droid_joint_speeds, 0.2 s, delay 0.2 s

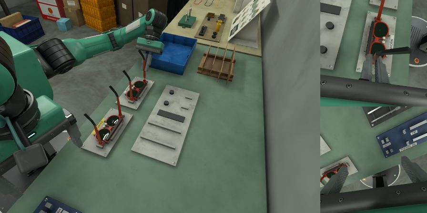R joints 129 19 -98 88 126 -97 68, 524 -29 1019, 0 0 -100, 0 -100 0, 110. L joints 138 112 -106 118 123 -103 -52, 331 486 870, 18 -59 -79, -96 -28 -1, 7. Torso joints 374. Base. Camera 768 -49 1343, -38 58 -72, 81 58 5

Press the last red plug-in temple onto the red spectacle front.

[0.00, 0.00, 0.00, 0.00, 0.00, 0.00, 0.00, 0.00, -0.03, 0.03, -0.03, 0.03, -0.03, 0.04, -0.03, 1.00, 0.000, 0.000, 0.000, 0.00]
